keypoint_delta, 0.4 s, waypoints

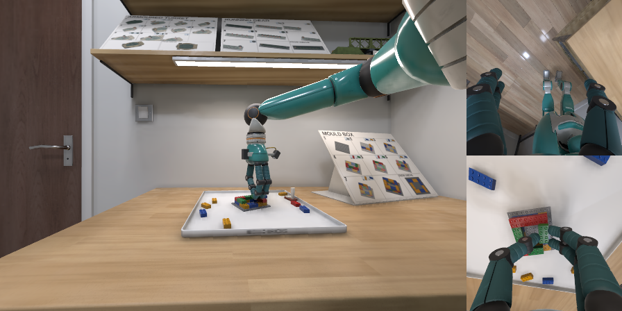R 70 112 472, 1 100 -1, 37 -1 -93, 12, tips 0 -15 145, 12 14 147, -12 13 146. L -377 -59 59, 0 100 0, 70 0 72, 126, tips 0 75 145, 12 -74 147, -12 -74 147. Base. Head -46 0. Camera 160, 0 0 100, 100 0 0

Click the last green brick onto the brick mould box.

R498500498502501488497501511t500506498i500495499m500496499 L500500500 B500500500 E501500
